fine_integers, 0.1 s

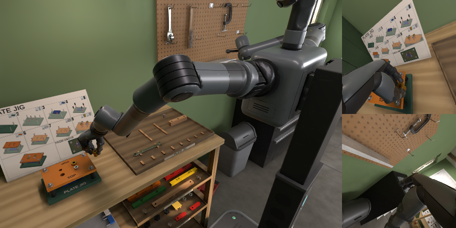R 475 -469 302, -5 -36 -93, 49 -82 29, 96, tips 17 -13 122, 29 106 123, 6 107 125, -18 107 121. L 491 589 123, 1 -1 -100, -90 -44 0, 14, tips 17 -31 123, 25 -62 124, 6 -60 124, -13 -42 57. Base. Camera -226 828 687, 64 -59 -49, -67 -74 1
47537,-46949,30215,27028,6977,-2064,9600,1686,-1275,12192,2906,10601,12348,560,10704,12460,-1797,10684,12107,49108,58875,12329,26570,-16619,215,1357,1692,-3081,12338,2486,-6191,12433,560,-5984,12449,-1348,-4205,5692,0,0,0

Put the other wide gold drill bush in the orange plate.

47532,-46945,30214,27026,6975,-2070,9600,1682,-1267,12195,2905,10593,12351,560,10697,12462,-1797,10676,12109,49531,64180,12612,26928,-16037,217,56,1796,-4140,12045,2490,-5643,12265,560,-5432,12197,-1324,-4125,5736,-1,1,2
